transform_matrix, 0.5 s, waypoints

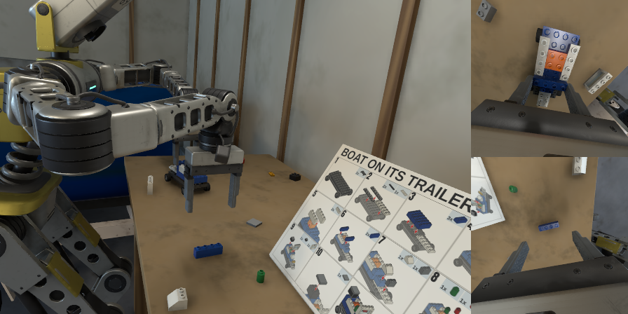R 400 -286 128, 0 0 -100, -97 -24 0, 86. L 371 151 88, 0 0 -100, -91 -41 0, 62. Base. Camera 301 -930 419, 21 94 -27, 98 -19 9
right matrix: 0.241 -0.970 -0.001 0.400 -0.970 -0.241 0.001 -0.286 -0.002 0.000 -1.000 0.128; gripper: 0.086
left matrix: 0.410 -0.912 0.003 0.371 -0.912 -0.410 0.005 0.151 -0.003 -0.005 -1.000 0.088; gripper: 0.062
base: 0.000 0.000 0.000

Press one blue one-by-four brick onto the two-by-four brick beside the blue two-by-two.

left matrix: 0.410 -0.912 -0.005 0.372 -0.912 -0.410 0.007 0.150 -0.008 0.002 -1.000 0.086; gripper: 0.052
